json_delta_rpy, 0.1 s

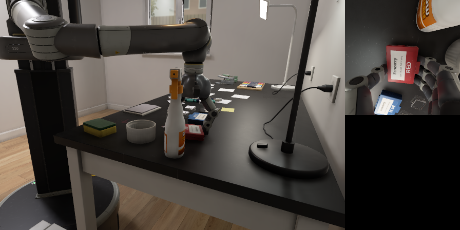R 482 507 23, 1 -1 -100, -35 -94 1, 67, tips 0 -48 176, 30 42 178, 0 42 178, -30 41 178. Camera 1090 234 262, -91 31 -29, 32 95 2

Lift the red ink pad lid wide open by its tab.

{"arm": {"rotation": {"roll": -0.9, "pitch": -1.2, "yaw": 0.0}, "grip": 0.34}}
